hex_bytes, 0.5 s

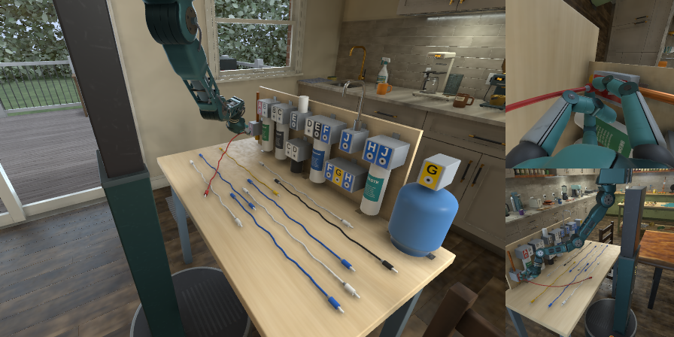R -42 470 1336, 40 63 66, 80 -59 7, 21, tips 0 29 107, 12 7 151, -12 7 151. Base. Camera 579, 0 46 89, 100 0 0

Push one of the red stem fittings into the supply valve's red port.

7FA84B846800800800DF3800800800800800800800800800800800800
